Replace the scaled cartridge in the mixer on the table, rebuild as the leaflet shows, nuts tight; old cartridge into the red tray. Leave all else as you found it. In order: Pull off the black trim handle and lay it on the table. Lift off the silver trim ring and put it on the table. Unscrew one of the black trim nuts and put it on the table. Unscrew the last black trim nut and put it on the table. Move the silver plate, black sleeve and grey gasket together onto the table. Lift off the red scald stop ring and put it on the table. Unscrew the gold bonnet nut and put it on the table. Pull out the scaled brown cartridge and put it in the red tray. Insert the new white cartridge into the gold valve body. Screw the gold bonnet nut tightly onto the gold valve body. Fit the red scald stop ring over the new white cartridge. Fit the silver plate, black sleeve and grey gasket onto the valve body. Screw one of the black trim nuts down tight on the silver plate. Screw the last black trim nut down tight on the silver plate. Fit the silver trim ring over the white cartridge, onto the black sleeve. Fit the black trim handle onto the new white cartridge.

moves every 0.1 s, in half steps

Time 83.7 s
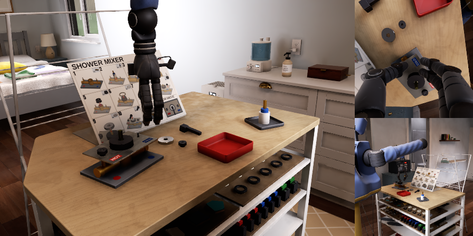C519 R477571456500600497523497403027t500475677i515524678m485523678e555458523

R451490460500598500500e479506479
R449498460500598500500e477504475
R449506458500598500500e475512473
R449510460500598500500e475518473
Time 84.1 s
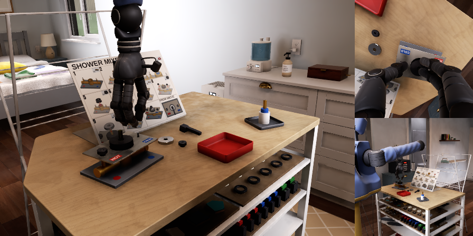C519 R467569448499600498453498412027t500475677i515524678m485523678e547463515

R449512460500596500500e475516471
R451514460500592500500e475492465
R451516458500594500500e473482459
R451514458500594502500e473490459
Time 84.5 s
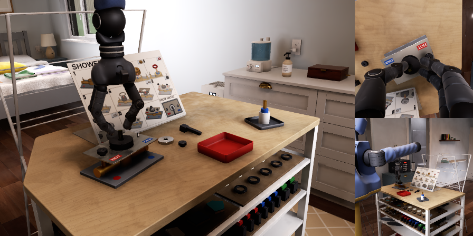C519 R457571440498600499407498463027t500475677i515524678m485523678e539466505

R455518462500590502500e477478459
R459520467500582500500e480446451
R469520477500556500500e489436462
R482526487500526502500e499458484
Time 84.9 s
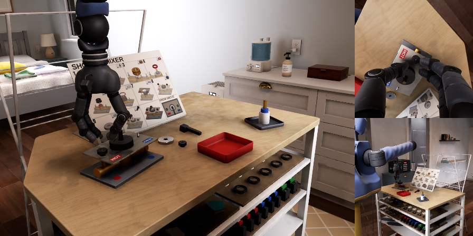C519 R449574433498600500402498519027t500475677i515524678m485523678e533461493

R492522498500508502500
hold
hold
hold
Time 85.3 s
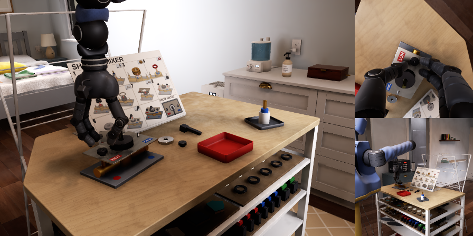C519 R449577433497600500403497523027t500475677i515524678m485523678e532461492

R496504498
hold
R496506498
R496510500
R496514500
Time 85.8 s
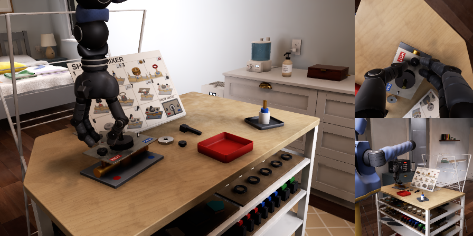C519 R449577432497600500403497522027t500475677i515524678m485523678e532461492

R496516498
R496514498
R494514498
R494514498
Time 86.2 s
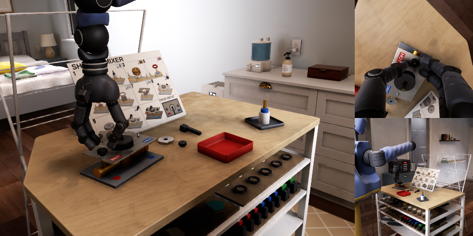C519 R449579432497600500403497522027t500475677i515524678m485523678e532463492

R496516498
R496516500
R496516500
R496514500
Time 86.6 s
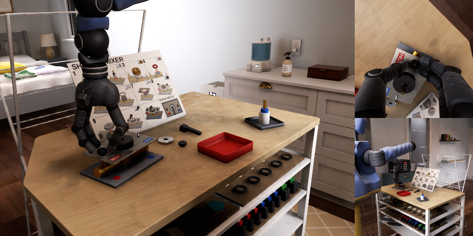C519 R449582432497600500403497522027t500475677i515524678m485523678e532464492

R496514498
R496514498
R496514498
R496514500
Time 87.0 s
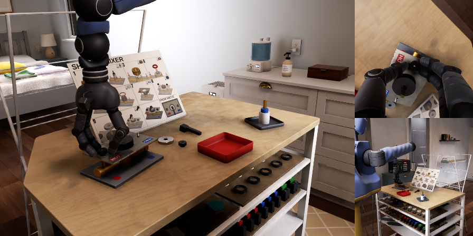C519 R449584432497600500403497522027t500475677i515524678m485523678e531466492

R496514500
R496504500
hold
hold
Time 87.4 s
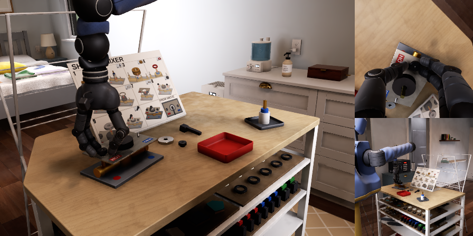C519 R449584432497600500403497522026t500475676i515524678m485523678e531466492

hold
hold
hold
R496502500t500504501i500495500m500496501
R496500500t500505500
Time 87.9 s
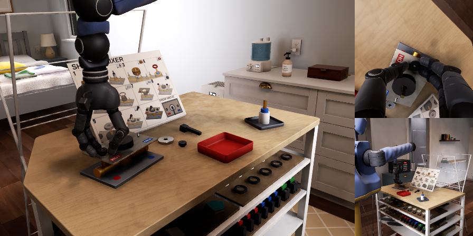C519 R449584432497600500403497522023t500476677i515522678m485522678e531466492

Rt500505500i500495500
Rt500506500i500494500m500494500
Rt500501500i500494500m500494500
Rt500501499i500499499m500498499
Rt500508496i500494497m500494497
Rt500516493i500489495m500489495
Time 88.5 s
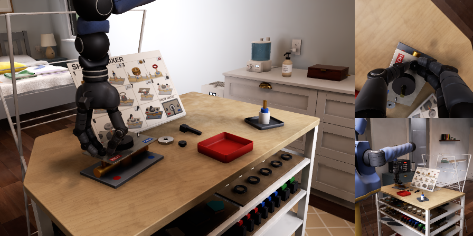C519 R449583432497600500403497522017t500479677i515518678m485518678e532466492

Rt500521491i500485494m500485494
hold
R496502500500476500500t500519492
R496502500502438500500
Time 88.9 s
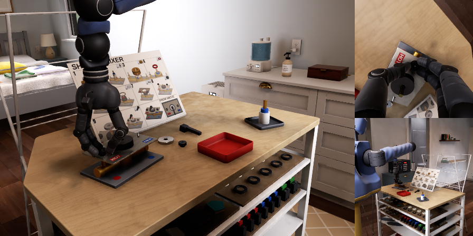C519 R449583432497600500401497510014t500481676i515517678m485517678e532465492

R496502502502410498500e508442496
R494502502500400498500
R494502502500398498500e510438494
R494502502500398500500
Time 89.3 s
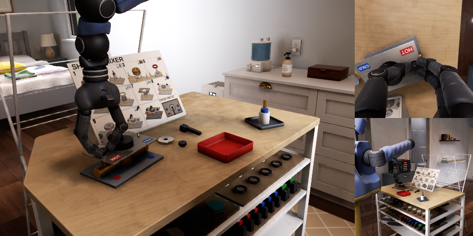C519 R449583433498600499420498441013t500481676i515516677m485517678e531458489

R494502500500398500500e508436486
R494502500500396500500
R492502500500394500500e507432476
R492502498500392500500e507430470
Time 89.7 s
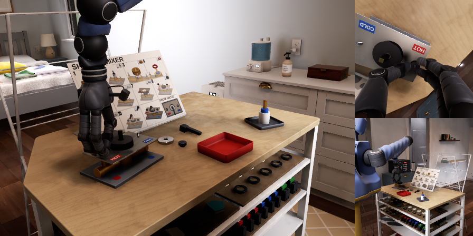C519 R448583433499600497484497401012t500481676i515516677m485516678e531449484

R492502498500394500500e505432466
R494502498500392498500e507434464
R494502498500390498500
R494504498500388500500e508430452
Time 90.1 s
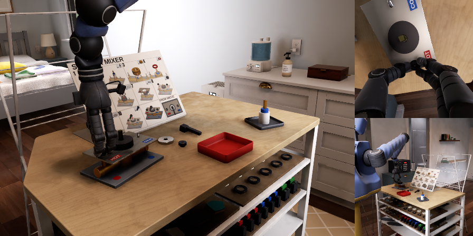C519 R448583433502600498560497420011t500482676i515516677m485515677e530441474

R496504496500388500500
R496502496500388500500
R496504496500388500500e510434442
R496504496500392500500
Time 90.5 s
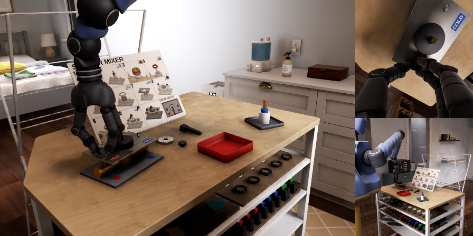C519 R447583432503600499598497480011t500482676i515516677m485515677e529432462

R498504496500398500500
R498504498500402500500e513452466
R498504498500404500500e515460484
R498504498500404500500e514466494
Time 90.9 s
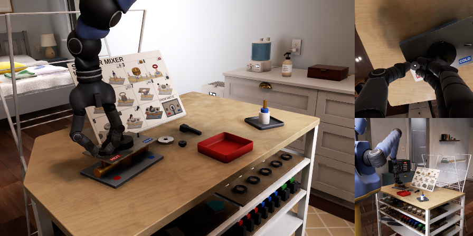C519 R448583432502600502581497558011t500482676i515517678m485515677e529428454

R498504498500402500500e514466496
R498504498500402498500e514466496
R498504500500402498500e514466496
R498504500500402500500e516464499
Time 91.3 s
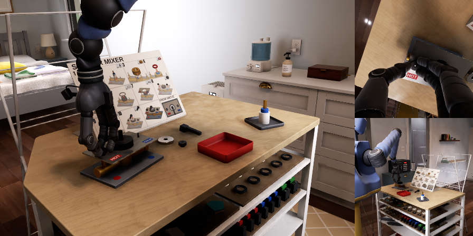C519 R448583431501600502523497597011t500483675i515517678m485516677e529427453

R498504500500402500500e518462501
R498504500500404500500e516466503
R496504500500416500500e516466503
R496504500500450500500
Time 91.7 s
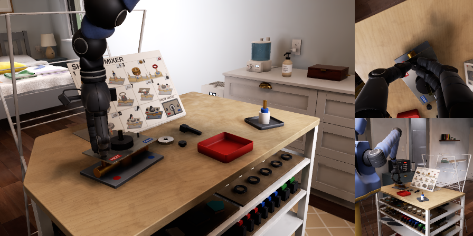C519 R449583432499600502460497592011t500483675i515517678m485516677e529426454

R494504500500482500500
hold
hold
R496504500500500500500t500516493i500485494
hold
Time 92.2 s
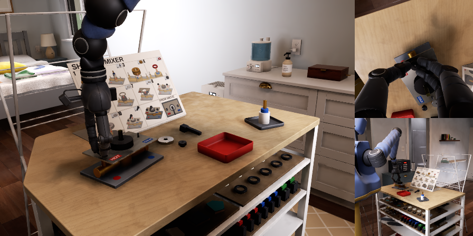C519 R449583432499600502457497590011t500483675i515517678m485516677e529426454

hold
hold
R498504500500500500500
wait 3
R494504500500504500500t500514494i500487495m500489496e512476504
R494504500500508498500t500506498i500494498m500496498e512480512
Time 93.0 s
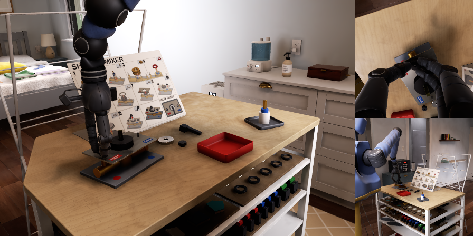C519 R449583432498600502457497590011t500483675i515517678m485516677e530426454

R492500500500514498500t500499500i500501500m500501500e513484526
R492494500500520500500t500498500i500502500m500502500e515488539
R494490500500528500500t500497500i500503500m500502500e517484537
R496488502500540500500t500496500i500505500m500503500e517476523
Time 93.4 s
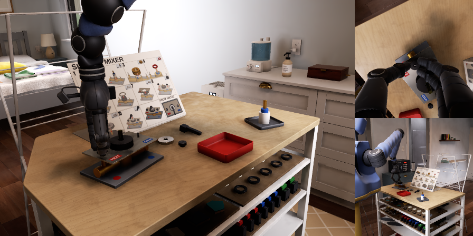C519 R448581432499600502471498596015t500480676i515519678m485518678e530429461

R496494500500566500500m500504500
R494500498500590500500t500497500m500504500
R494506502500602500500m500503500
R494506502500604498500t500498500i500501500
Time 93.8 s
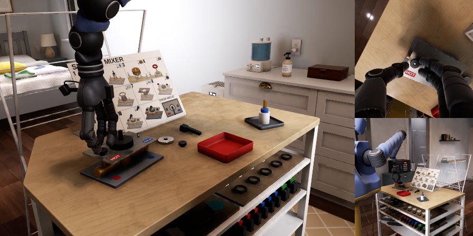C519 R448580432500600502529498596023t500477676i515523678m485522678e530434468

R494504502500604498500
R496504500500606500500
R496506500500606500500
R496504502500606500500e511516540
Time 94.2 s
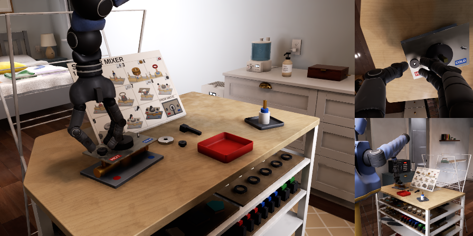C519 R448580432502600501588498548026t500475676i515523678m485523678e529444477

R496504502500604498500
R496504502500604498500
R496506502500606500500
R496506502500604500500
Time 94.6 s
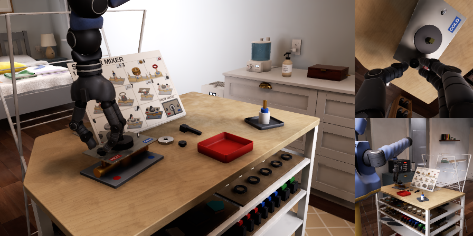C519 R448580433502600499596498472026t500475676i515523678m485523678e530453484

R498506500500604498500e513518536
R496504500500604498500
R496506500500602500500
R498506500500602500500
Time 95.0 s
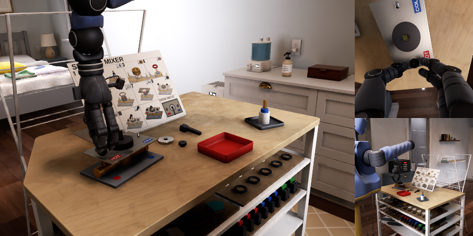C519 R448580433501600498551497414026t500475676i515523678m485523678e531462490

R498506502500602500500e515518535
R498504500500600498500
R498504498500600498500
R498506498500600500500e513514526
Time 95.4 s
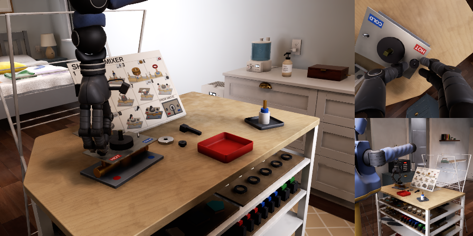C519 R448580433500600497479497402026t500475676i515523678m485523678e532470494

R496506500500600500500
R498504498500600500500
R498506498500600500500
R496504496500600500500e508512514
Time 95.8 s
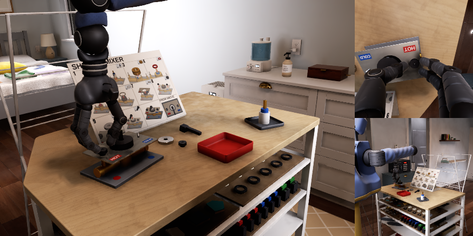C519 R449580433497600499419497442026t500475676i515523678m485523678e533477496

R496506496500598500500
R496504496500600500500
R496510498500590500500e506498510
R496520498500564500500e504470504
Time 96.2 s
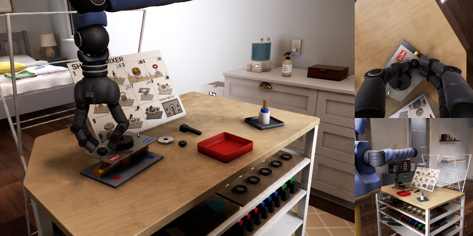C519 R449581432497600500400497509026t500475676i515523678m485523678e533481496

R496524498500538498500e504460504
R496516498500518498500e506470508
R496506500e508476512
hold
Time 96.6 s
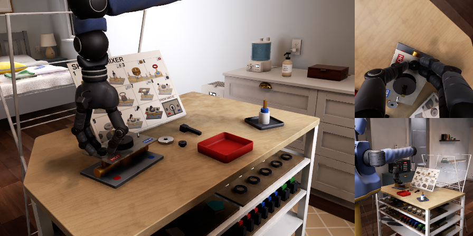C519 R449583432498600501404497526026t500475676i515523678m485523678e532478495

R496504500
Rt500504500i500496500m500495500
Re506474508
Ri500496500
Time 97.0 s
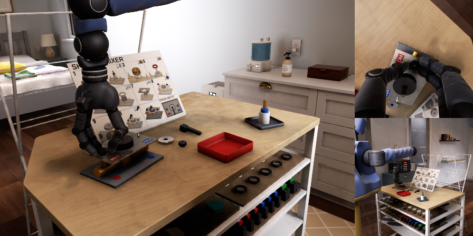C519 R449583432498600501403498526020t500478676i515521678m485520678e532477494

Rt500504500i500495500m500495500
Rt500499500m500495500
Ri500495500m500495500
Rt500499500i500499500m500499500
